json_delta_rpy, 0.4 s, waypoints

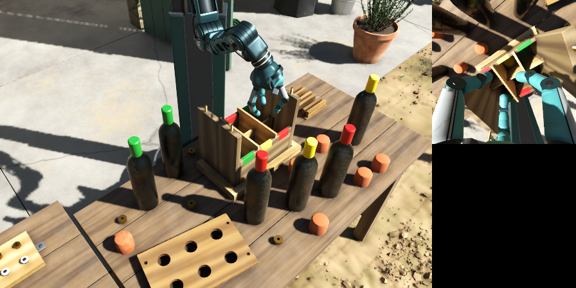R 441 254 286, 3 6 -100, -33 -94 -7, 50, tips 0 -33 153, 29 17 152, -29 17 152. Base. Camera 1336 142 1037, -70 -3 -72, -5 100 0

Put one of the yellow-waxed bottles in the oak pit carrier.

{"arm": {"position": {"x": 6.8, "y": 1.0, "z": -3.8}, "rotation": {"roll": 0.0, "pitch": 0.5, "yaw": 0.0}, "thumb": {"thumb_x": 0.0, "thumb_y": -0.2, "thumb_z": -0.8}, "index": {"index_x": -0.1, "index_y": 0.4, "index_z": -0.1}, "middle": {"middle_x": -0.6, "middle_y": 0.1, "middle_z": 0.0}}, "base": {"forward": 74.9, "left": 2.0, "turn_left": 2.9}}
